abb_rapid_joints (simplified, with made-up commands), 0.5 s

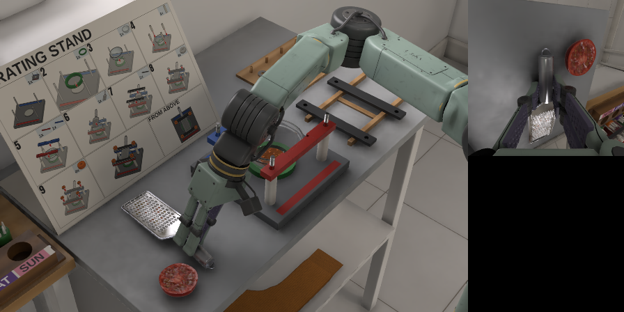R joints 0 90 -82 121 -100 75 -72, 436 467 31, 0 44 -90, -24 87 43, 21. Torso joints 584. Base. Camera -204 772 882, 63 -38 -68, -51 -86 0
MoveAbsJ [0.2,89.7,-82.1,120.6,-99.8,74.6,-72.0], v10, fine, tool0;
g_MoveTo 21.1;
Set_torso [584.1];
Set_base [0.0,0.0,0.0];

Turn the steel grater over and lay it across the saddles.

MoveAbsJ [-3.2,93.5,-78.7,114.7,-90.7,81.4,-79.1], v60, fine, tool0;
g_MoveTo 12.2;
Set_torso [583.0];
Set_base [-0.2,0.2,0.0];
